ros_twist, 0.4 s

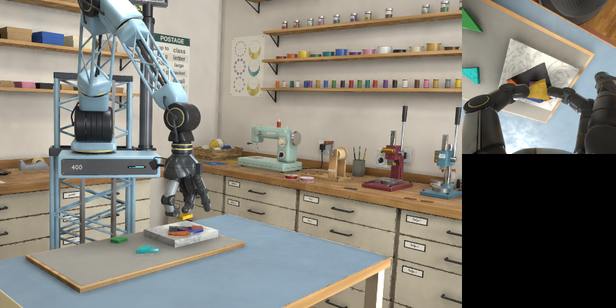R 553 236 935, 1 1 -100, -76 65 0, 30, tips 0 -29 157, 30 110 168, 0 25 160, -30 110 169. Camera 1848 -11 1254, -95 29 -11, 29 96 4

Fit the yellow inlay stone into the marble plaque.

twist: {linear: {x: -0.028, y: -0.033, z: -0.017}, angular: {x: -0.01, y: -0.01, z: 0.13}}
gripper: {position: 0.015}
thumb: {thumb_x: 0.000, thumb_y: 0.000, thumb_z: 0.000}
index: {index_x: 0.000, index_y: 0.000, index_z: 0.000}
middle: {middle_x: 0.000, middle_y: 0.000, middle_z: 0.000}
ring: {ring_x: 0.000, ring_y: 0.000, ring_z: 0.000}
